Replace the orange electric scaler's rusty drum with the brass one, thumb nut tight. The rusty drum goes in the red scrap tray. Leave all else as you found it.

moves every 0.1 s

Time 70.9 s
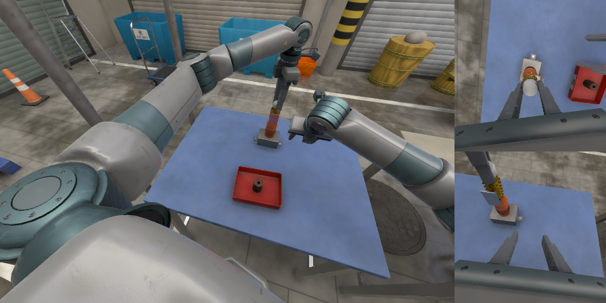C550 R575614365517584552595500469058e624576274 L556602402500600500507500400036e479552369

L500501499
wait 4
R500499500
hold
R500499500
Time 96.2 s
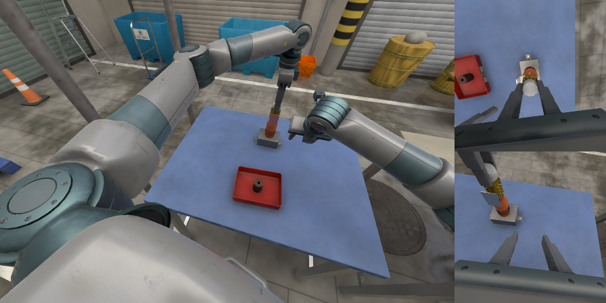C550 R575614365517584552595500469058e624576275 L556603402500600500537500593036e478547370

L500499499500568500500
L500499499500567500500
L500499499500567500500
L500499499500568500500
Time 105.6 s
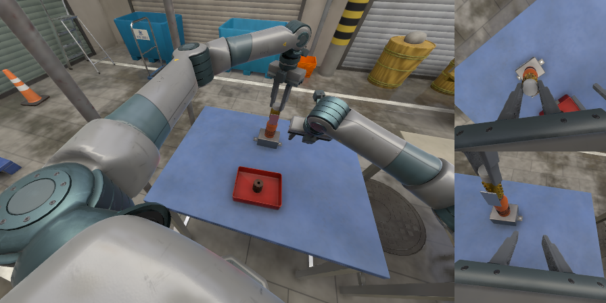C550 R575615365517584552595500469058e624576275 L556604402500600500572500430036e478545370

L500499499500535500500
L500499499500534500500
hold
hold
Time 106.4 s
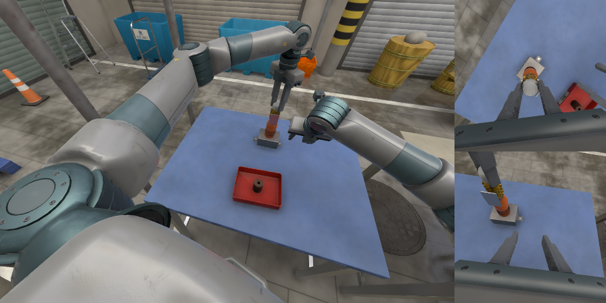C550 R575615365517584552595500469058e624576275 L556604403500600500547500412054e478545370

hold
hold
L500497498
L500487498
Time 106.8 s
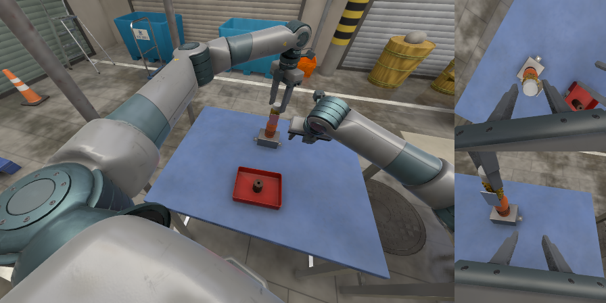C550 R575615365517584552595500469058e624576274 L556604402500600500545500411060e478545370

L499476497501501499500
L496466493504500497500
L493463489508500494500
L489468484512500491500
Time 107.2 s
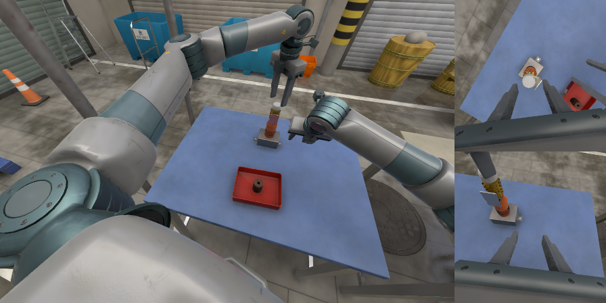C550 R574615365517584552595500469058e624576274 L555593400504600506545504411060e473541371

L486475481515500489500
L484481479516500488500
L484483478517500487500
L485484478516500488500
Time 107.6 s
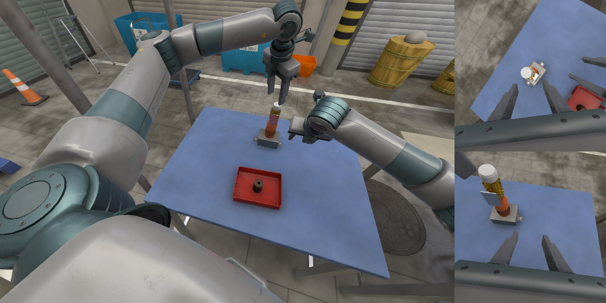C550 R575615365517584552595500469058e624576274 L550586394519595526546515413060e456539372

L486484479515500488500
L489486482512500491500
L492490486509500493500
L496494491
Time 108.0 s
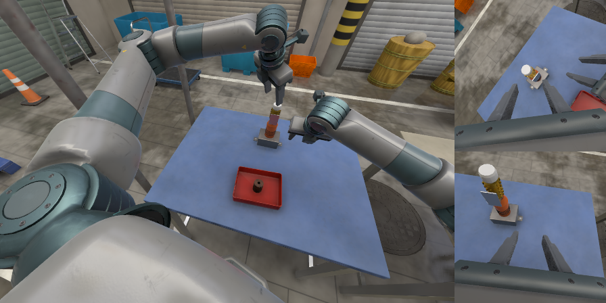C550 R575615365517584552595500469058e625576275 L546582388529587540548523415060e445539372

hold
hold
hold
hold
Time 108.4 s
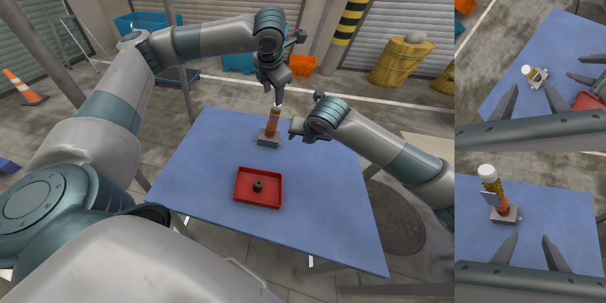C550 R575615365517584552595500469058e624576274 L546582388530587540548523415060e443540372

hold
hold
hold
hold
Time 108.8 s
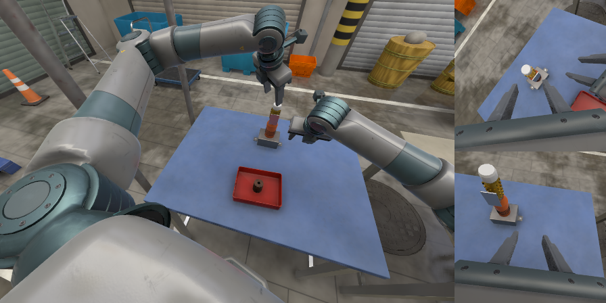C550 R575615365517584552595500469058e624576274 L546582388530587540548523415060e443540372

hold
hold
hold
hold
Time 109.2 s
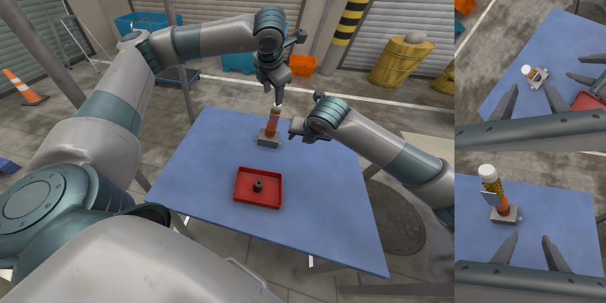C550 R575615365517584552595500469058e624576274 L546582388530587540548523415060e443540372

done
